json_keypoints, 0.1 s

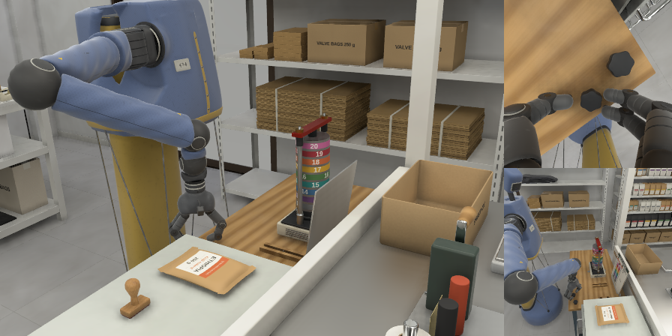R 475 -410 778, -1 0 -100, -70 -71 1, 45, tips 0 -35 159, 15 33 160, -15 33 160. Base. Camera 1410 -1474 1556, -53 77 -36, 83 55 -4
{"arm": {"points": [476.4, -409.6, 897.8, 498.1, -386.7, 777.5, 452.2, -433.3, 778.2], "thumb": [0.0, -34.9, 158.8], "index": [15.2, 33.0, 160.3], "middle": [-15.2, 33.1, 159.9]}, "base": [0.0, 0.0, 0.000]}

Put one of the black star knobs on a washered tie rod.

{"arm": {"points": [475.1, -410.8, 893.2, 497.3, -387.8, 772.9, 451.1, -434.7, 773.5], "thumb": [0.0, -35.4, 159.0], "index": [15.2, 33.1, 160.4], "middle": [-15.2, 32.6, 160.1]}}
